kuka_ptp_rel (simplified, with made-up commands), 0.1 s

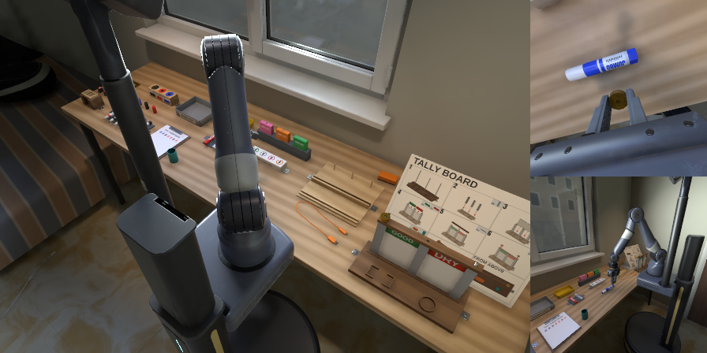R joints -46 42 106 0 31 -133, 320 270 873, 0 0 -100, -2 -100 0, 26. Torso joints 554. Base. Camera -342 -417 1792, 54 45 -71, 61 -79 -4

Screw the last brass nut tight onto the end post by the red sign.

PTP_REL {A1 1.65, A2 -2.76, A3 1.65, A4 -0.25, A5 1.21, A6 1.16}
GRIP(1.4)
